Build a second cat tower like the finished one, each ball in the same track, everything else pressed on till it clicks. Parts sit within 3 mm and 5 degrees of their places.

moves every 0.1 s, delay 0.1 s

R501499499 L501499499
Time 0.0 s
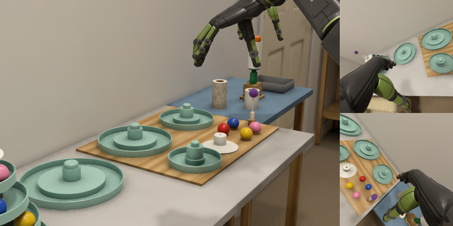C519 R571574637500600500402500521096t515488623i521606624m504606625r487607622l472604602e648567665 L528566508499600500598501480096t515512623i521394624m504394625r487393622l472396602e583557444

B501501497
B503504487
B506507475
B509510462
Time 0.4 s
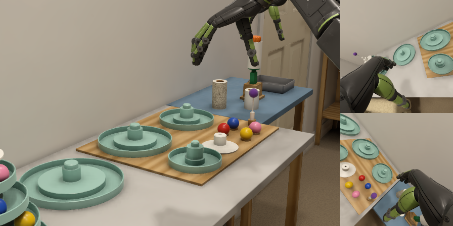C519 R573574638500600500403500523096t515488623i521606624m504606625r487607622l472604602e649567665 L527566511499600500597501477096t515512623i521394624m504394625r487393622l472396602e581557445

B511513452
B513516443
B516518435
B517519429
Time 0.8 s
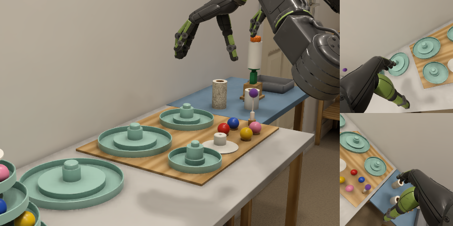C519 R584574647500600500408500538096t515488623i521606624m504606625r487607622l472604602e662567663 L518566529499600500593501462096t515512623i521394624m504394625r487393622l472396602e564557454

B518520426
B518520425
B518520426
B518519429
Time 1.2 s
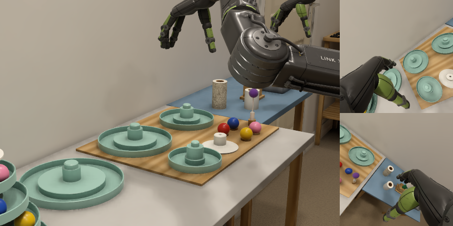C519 R602574658500600500419500558096t515488623i521606624m504606625r487607622l472604602e681567655 L511566557500600500582500442096t515512623i521394624m504394625r487393622l472396602e539557474

B516518433
B514516440
B512514449
B510511460
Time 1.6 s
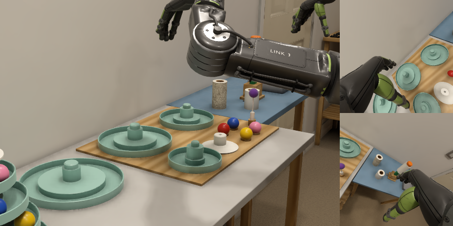C519 R618574663500600500432500573096t515488623i521606624m504606625r487607622l472604602e697567644 L510566582500600500569500427096t515512623i521394624m504394625r487393622l472396602e520557496

B507508472
B503505484
hold
hold
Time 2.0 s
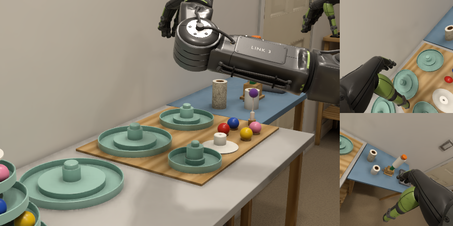C519 R625574664500600500437500578096t515488623i521606624m504606625r487607622l472604602e703567638 L511566592500600500563500422096t515512623i521394624m504394625r487393622l472396602e513557507

hold
hold
hold
hold
